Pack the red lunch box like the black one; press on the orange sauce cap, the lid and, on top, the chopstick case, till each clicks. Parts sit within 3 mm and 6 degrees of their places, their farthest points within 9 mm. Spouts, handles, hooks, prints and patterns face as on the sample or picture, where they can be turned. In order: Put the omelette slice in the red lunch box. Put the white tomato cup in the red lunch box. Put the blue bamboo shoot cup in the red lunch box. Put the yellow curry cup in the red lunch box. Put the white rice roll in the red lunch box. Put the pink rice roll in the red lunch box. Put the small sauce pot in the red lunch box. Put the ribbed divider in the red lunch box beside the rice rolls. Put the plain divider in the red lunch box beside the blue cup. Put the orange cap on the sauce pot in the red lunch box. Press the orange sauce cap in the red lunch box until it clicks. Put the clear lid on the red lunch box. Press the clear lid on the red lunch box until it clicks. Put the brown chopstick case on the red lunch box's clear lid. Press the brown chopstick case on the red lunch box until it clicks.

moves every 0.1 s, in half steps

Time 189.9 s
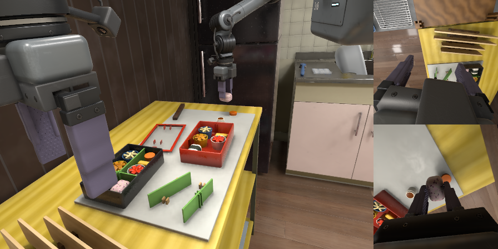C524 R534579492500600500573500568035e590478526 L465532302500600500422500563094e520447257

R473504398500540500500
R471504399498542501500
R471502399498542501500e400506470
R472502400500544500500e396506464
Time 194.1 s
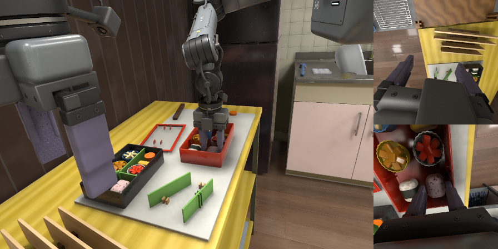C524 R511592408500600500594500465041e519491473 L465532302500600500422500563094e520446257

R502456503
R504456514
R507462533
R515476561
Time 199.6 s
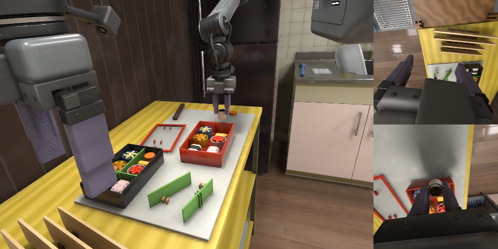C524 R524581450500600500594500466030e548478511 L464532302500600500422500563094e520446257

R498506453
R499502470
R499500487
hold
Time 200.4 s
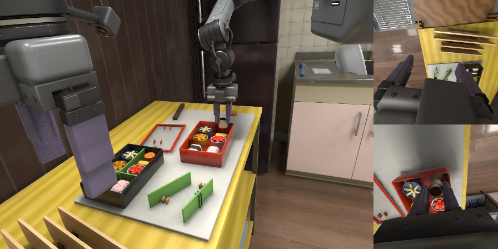C524 R524586442500600500594500465030e541482506 L465532302500600500422500563094e520446257

R500554500
R501546502
R500532500
R500520500
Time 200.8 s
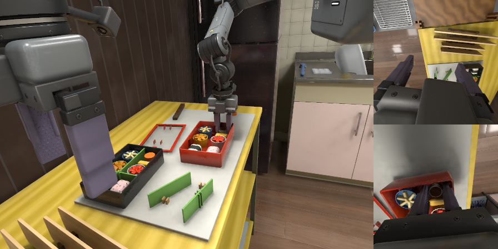C524 R524595443500600500594500465030e541489504 L465532302500600500422500563094e520446257

R500510500
hold
hold
R500502500500500500503
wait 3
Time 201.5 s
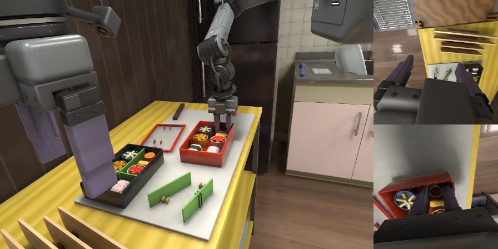C524 R524596443500600500594500465030e541489504 L465532302500600500422500563094e520446257

hold
hold
hold
R500486500e498488501
R500470500e499476505
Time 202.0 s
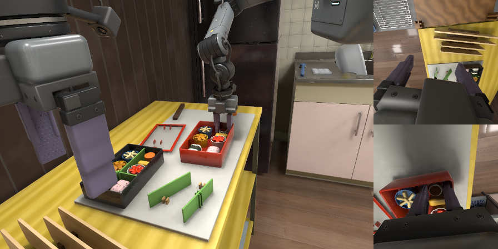C524 R524594442500600500594500465033e541489504 L465532302500600500422500563094e520446257

R498458501e500468507
R499452498
R494454485
R491462468500502500500
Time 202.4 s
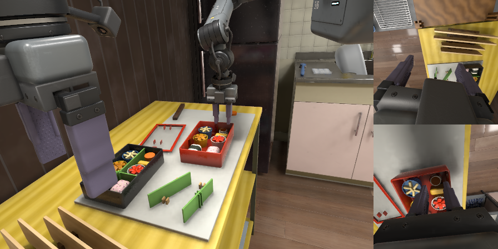C524 R523584441500600500594500465033e540482505 L465532302500600500422500563094e520446257

R482474441500504500500
R472484419500508500500
R467494403500510500500
R468502401500510500500e435512408
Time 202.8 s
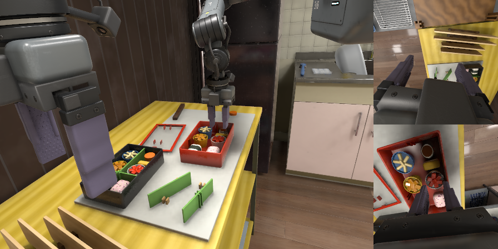C524 R517582422500600500591500459033e528483491 L465532302500600500422500563094e520446257

R470504400500510500500e441506402
R468502401500510500500e446488399
R466504402500512500500e455488399
R466504402500512500500e466502402
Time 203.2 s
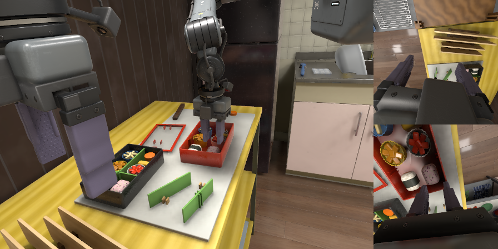C524 R511582403500600501588500452033e516482469 L465532302500600500422500563094e520446257

R468502401498512501500e476514407
R468504401498512501500e482514406
R468504401500510500500
R467502403500510500500
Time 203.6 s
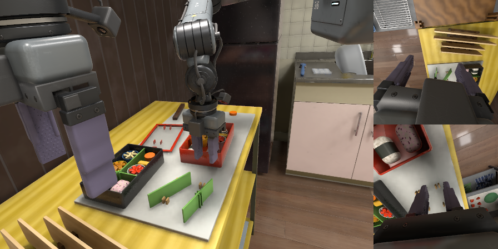C524 R503583378500600501583500444033e512485447 L465532302500600500422500563094e520446257

R471502410498508501500
R474504420498508501500
R478502434
R484502452500504500500
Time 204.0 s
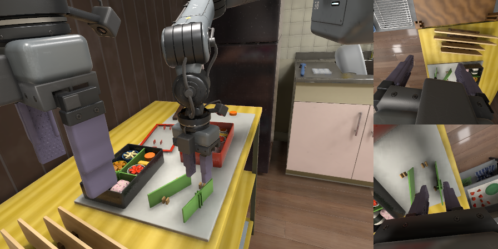C524 R498584362500600500580500440033e513487430 L465532302500600500422500563094e520446257

R491502473
R495500487
hold
hold
hold
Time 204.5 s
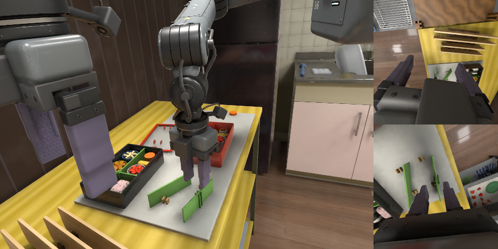C524 R497584359500600500579500439033e514488425 L465532302500600500422500563094e520446257

R502514499500500500497
R502530499
R503536498e505514493
R502536499
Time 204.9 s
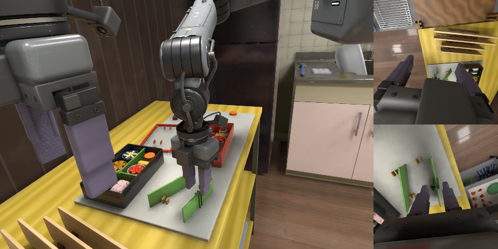C524 R497590359500600500579500439030e514490424 L465532302500600500422500563094e520446257

R500526500500500500497
R498516501
R500508500500500500497
hold
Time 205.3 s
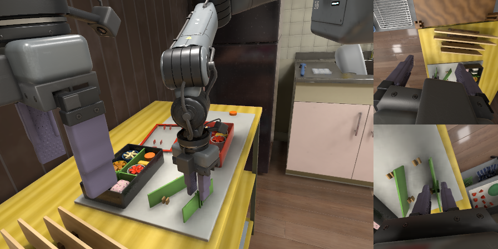C524 R497593359501600500579500439025e515493423 L465532302500600500422500563094e520446257

hold
hold
R500498500498500501496
hold
R498500501500500500496
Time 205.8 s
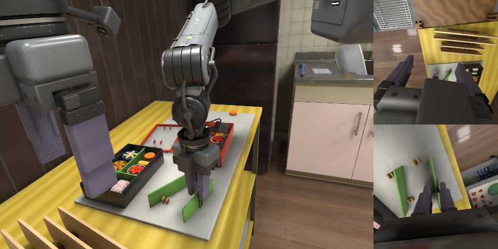C524 R497593359500600500579500439021e515493423 L465532302500600500422500563094e520446257

hold
R500500500500500500496
hold
R500500500500500500496
